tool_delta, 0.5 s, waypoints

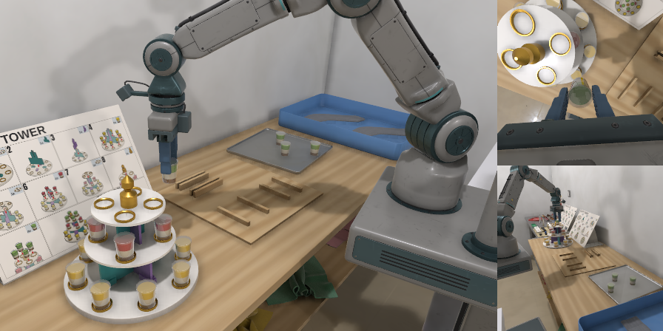R -144 387 808, 1 100 1, 10 -1 100, 37. Camera 630, 3 43 90, 100 -6 0

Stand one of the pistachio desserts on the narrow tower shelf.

R516434498501501500494
